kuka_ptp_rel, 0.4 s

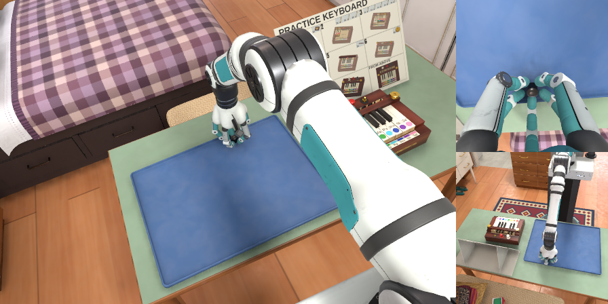R joints -1 73 57 0 50 -30, 746 14 23, 0 -1 -100, 85 52 0, 27, tips 0 -21 146, 21 -7 146, 13 17 146, -13 17 147, -21 -7 146. Torso joints 765. Base. Camera 46 195 826, 63 -14 -77, -36 -92 -13

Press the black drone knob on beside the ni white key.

PTP_REL {A1 -0.01, A2 0.05, A3 -0.05, A4 0.00, A5 -0.01, A6 0.01}
GRIP(18.0)
SET_thumb({thumb_x 0.0, thumb_y 3.7, thumb_z 0.4})
SET_index({index_x -5.7, index_y 1.6, index_z 0.1})
SET_middle({middle_x -2.3, middle_y -3.2, middle_z -0.1})
SET_ring({ring_x 3.0, ring_y -3.8, ring_z 0.2})
SET_little({little_x 4.1, little_y 1.0, little_z 0.0})
